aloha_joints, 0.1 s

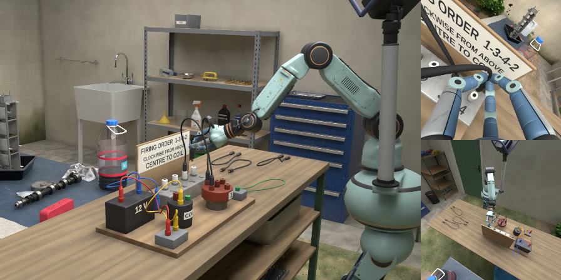R joints -32 38 103 -147 32 -114, 638 325 1041, 87 22 -44, 25 -97 1, 1, tips 0 -15 147, 5 1 149, -5 1 149. Torso joints 311. Base. Camera -277 1820 1491, 48 -85 -24, -87 -50 3
[-0.559, 0.656, 1.793, -2.565, 0.567, -1.990, 0.00, 0.000, -0.015, 0.147, 0.005, 0.001, 0.149, -0.005, 0.001, 0.149, 0.311, 0.000, 0.000, 0.000]

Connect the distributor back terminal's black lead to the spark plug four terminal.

[-0.555, 0.668, 1.819, -2.613, 0.606, -1.934, 0.15, 0.000, 0.004, 0.137, -0.022, -0.013, 0.128, 0.022, -0.012, 0.127, 0.311, 0.000, 0.000, 0.000]
